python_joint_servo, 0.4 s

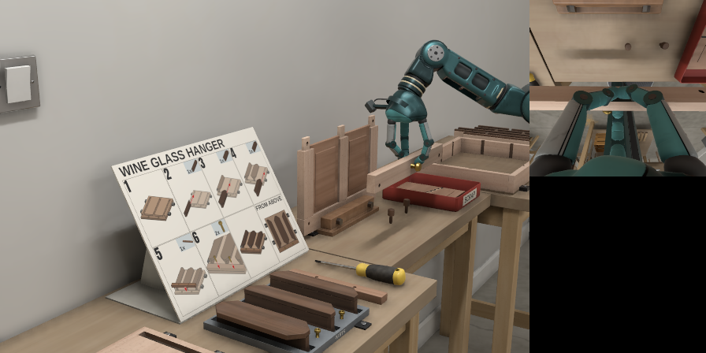R joints -88 14 107 22 -89 152, 47 410 175, -2 -4 -100, 54 -84 3, 10, tips 0 -5 151, 6 3 150, -24 14 153. Torso joints 811. Base. Camera -1587 498 574, 95 14 -26, 15 -99 -1
arm.servo_j([-1.544, 0.247, 1.864, 0.385, -1.546, 2.657])
arm.gripper.move(0.010)
arm.move_thumb(0.000, -0.005, 0.151)
arm.move_index(0.006, 0.003, 0.150)
arm.move_middle(-0.024, 0.014, 0.153)
torso.move(0.811)
base.move(0.000, 0.000, 0.000)

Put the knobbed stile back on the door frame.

arm.servo_j([-1.473, 0.496, 1.767, 0.428, -1.713, 2.667])
arm.gripper.move(0.024)
arm.move_thumb(0.000, 0.019, 0.133)
arm.move_index(-0.023, -0.014, 0.124)
arm.move_middle(0.014, -0.008, 0.127)
